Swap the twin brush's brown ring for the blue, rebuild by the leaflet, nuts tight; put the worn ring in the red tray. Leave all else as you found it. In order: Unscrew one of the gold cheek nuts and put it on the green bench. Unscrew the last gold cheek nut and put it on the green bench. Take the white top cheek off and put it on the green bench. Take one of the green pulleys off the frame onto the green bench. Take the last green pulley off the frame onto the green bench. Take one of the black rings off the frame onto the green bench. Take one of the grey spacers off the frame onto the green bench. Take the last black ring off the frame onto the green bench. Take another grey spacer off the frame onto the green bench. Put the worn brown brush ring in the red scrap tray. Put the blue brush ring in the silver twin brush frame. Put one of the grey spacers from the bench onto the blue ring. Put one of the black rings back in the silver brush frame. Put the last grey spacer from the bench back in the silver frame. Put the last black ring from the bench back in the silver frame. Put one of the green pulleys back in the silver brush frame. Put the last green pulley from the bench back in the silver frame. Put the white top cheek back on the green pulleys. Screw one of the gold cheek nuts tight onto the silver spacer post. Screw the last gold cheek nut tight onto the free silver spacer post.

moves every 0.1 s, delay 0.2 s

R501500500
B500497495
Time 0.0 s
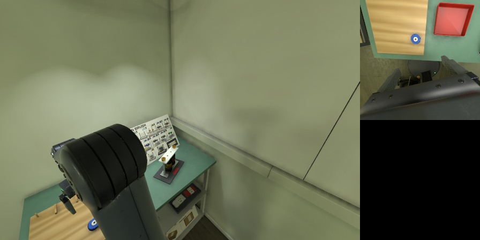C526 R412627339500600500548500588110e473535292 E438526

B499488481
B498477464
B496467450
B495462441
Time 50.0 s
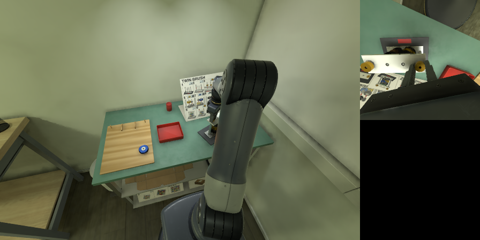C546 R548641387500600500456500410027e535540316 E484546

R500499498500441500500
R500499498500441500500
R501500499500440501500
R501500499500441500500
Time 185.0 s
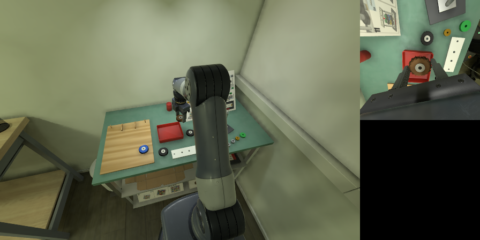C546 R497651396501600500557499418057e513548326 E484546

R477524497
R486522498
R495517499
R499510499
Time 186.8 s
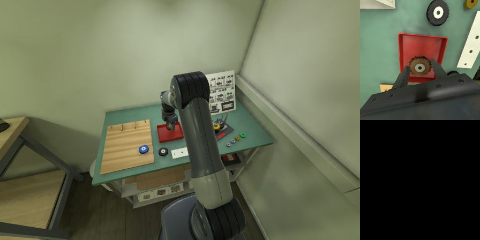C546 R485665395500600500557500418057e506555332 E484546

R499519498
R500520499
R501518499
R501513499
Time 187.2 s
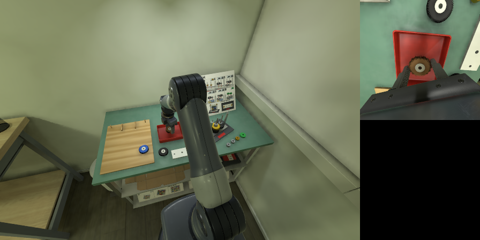C546 R484673394500600500557500418057e504559335 E484546

R501507499
hold
R501500500
hold
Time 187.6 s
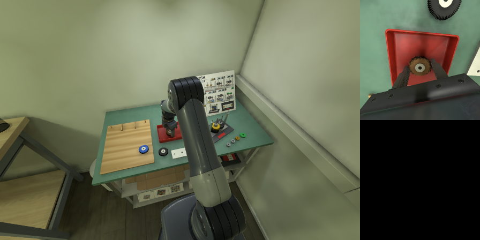C546 R484679394500600500557500418057e504561336 E484546

hold
R501500499500500500514
R501500499500500500512
hold
hold
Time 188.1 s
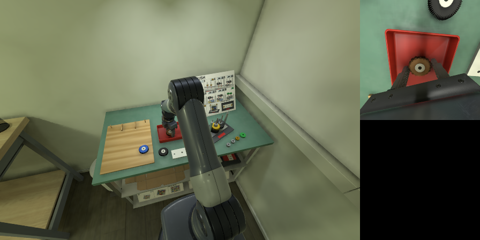C546 R484679394500600500557500418069e504561337 E484546

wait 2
R500493499
R500486499
R501474499
R500465499
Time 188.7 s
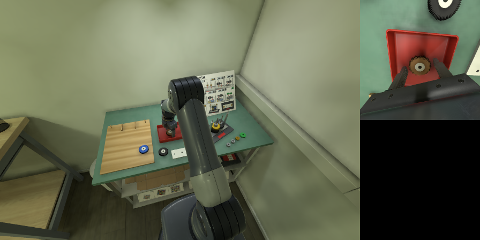C546 R484676394500600500557500418069e504560335 E484546

R497461497
R492465492500500500513
R482476483
R471488474
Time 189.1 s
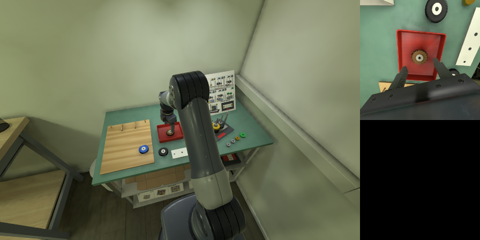C546 R482661392500600500557500418069e506552328 E484546

R463496467
R459499463
R458500462500501500500
R460499463
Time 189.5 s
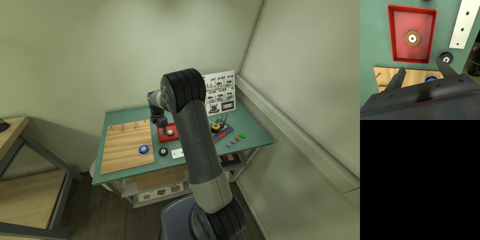C546 R467658379500600500557500418082e499548320 E484546

R465501468
R471504473
R480511481
R488516488
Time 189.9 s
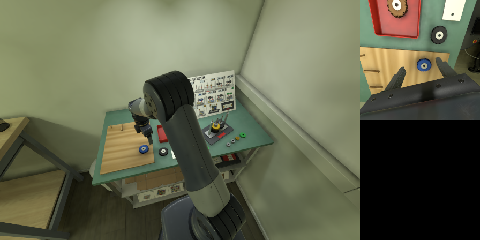C546 R451659365501600500557500417082e492547314 E484546

R495515495
R499509499
R501505499
hold
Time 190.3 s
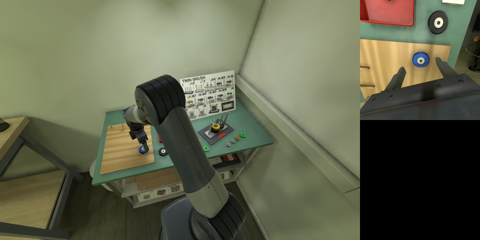C546 R447665362500600500556500417082e488550315 E484546

hold
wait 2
R501503499
R500508498
R499515497
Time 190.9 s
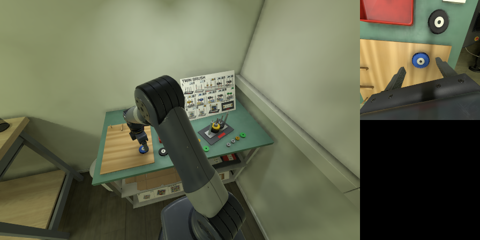C546 R447666362500600500557500418082e488550315 E484546

R499519497
R500520498
R500517498
R500512499
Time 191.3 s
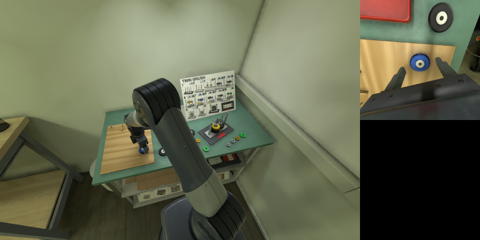C546 R446674361500600500556500417082e485554318 E484546

R501507499500500500469
R501503500
hold
hold
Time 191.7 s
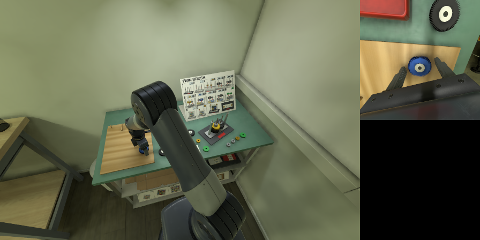C546 R446678361501600500556499417068e483556319 E484546

hold
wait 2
R501499499501500501492
hold
R501499499500500500500
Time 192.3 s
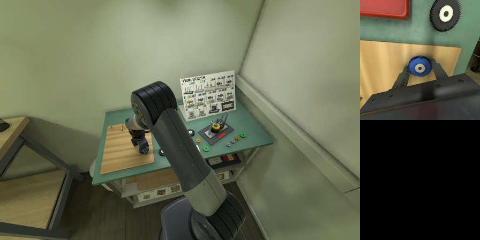C546 R446678361500600500556500417057e483556319 E484546

R501499500
hold
hold
R501493499
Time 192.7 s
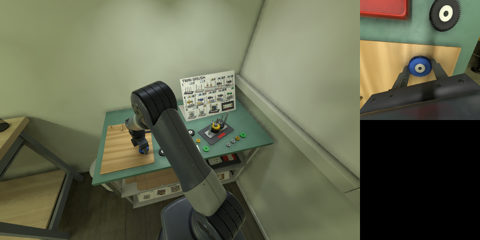C546 R446678361500600500556500417057e483556319 E484546

R502485500
R506474501
R514467504
R529468509
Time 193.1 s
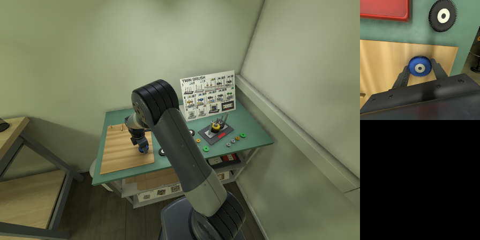C546 R447672361500600500557500417057e486553317 E484546

R544473514
R551477517
R553478517
R555477518
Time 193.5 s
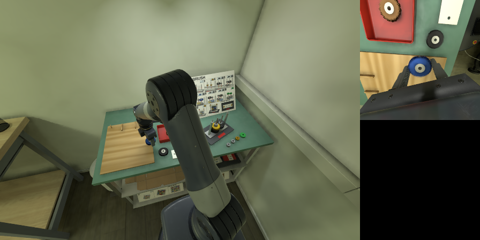C546 R464660367500600500557500418057e498545314 E484546

R554478518
R554478518
R554479517
R555478518
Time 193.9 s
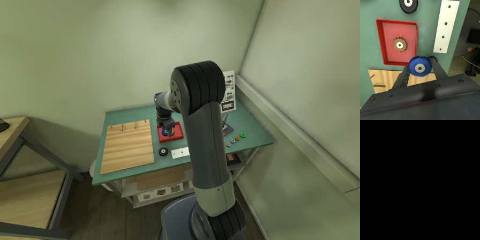C546 R487650374500600500557500417057e511539312 E484546

R554478518
R554479518
R555481518500499500500
R556483519
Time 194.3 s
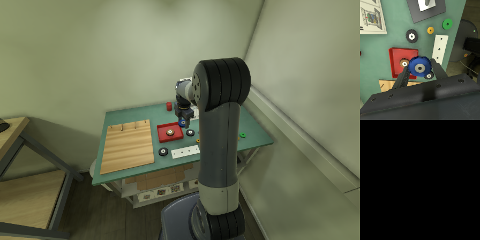C546 R511641382500600500557500418057e522537311 E484546

R557487519
R556492519
R557495519
R555497518
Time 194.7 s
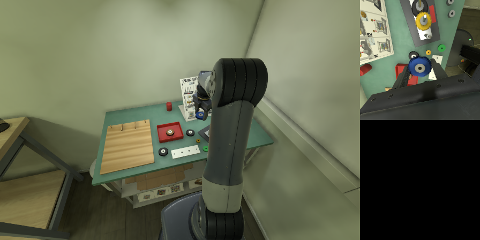C546 R536635390499600500557501418057e531539315 E484546

R553500517
R547502515
R538504513
R525511508
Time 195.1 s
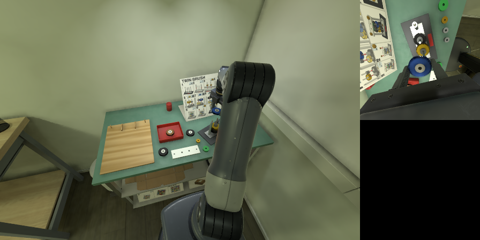C546 R559635398499600500557500418057e540545322 E484546

R514517504
R506516501
R501511500
hold
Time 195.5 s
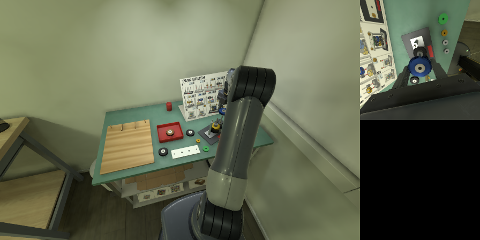C546 R567641401500600500557500418057e544549326 E484546

hold
R500499499
hold
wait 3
R499500499
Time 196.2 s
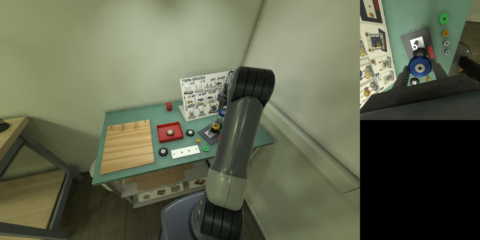C546 R567642401500600500557500418057e544549327 E484546

hold
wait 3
R500501499
R500503499
R500504499
